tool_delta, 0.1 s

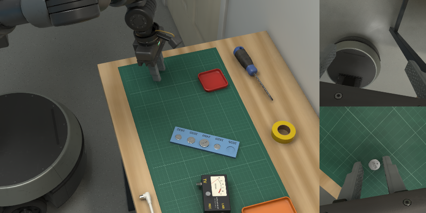R -15 1024 962, 20 98 -6, -30 0 -95, 32. L -92 989 1238, 0 100 0, 26 0 -96, 110. Camera 1054, -1 77 63, 100 1 0

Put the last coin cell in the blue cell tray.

R499500505500500500497 L500500500
